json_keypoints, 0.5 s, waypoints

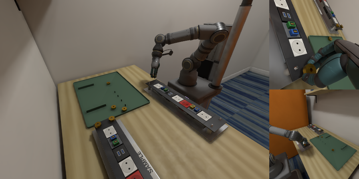R 396 -1 88, 0 -1 -100, 84 54 0, 18, tips 13 22 104, 17 52 106, 3 53 105. Base. Camera 854 552 453, -40 -73 -55, -86 50 -3
{"arm": {"points": [396.5, -0.6, 208.0, 380.3, -11.6, 88.1, 412.2, 9.0, 87.9], "thumb": [12.7, 22.2, 104.2], "index": [17.5, 52.4, 105.7], "middle": [3.1, 53.0, 105.0]}, "base": [0.0, 0.0, 0.000]}

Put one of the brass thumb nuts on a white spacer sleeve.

{"arm": {"points": [384.8, 14.1, 204.2, 375.0, 6.9, 84.3, 393.6, 20.4, 84.2], "thumb": [13.8, 35.0, 100.6], "index": [16.9, 43.2, 102.6], "middle": [3.3, 49.3, 103.4]}, "base": [-0.1, 0.0, 0.000]}
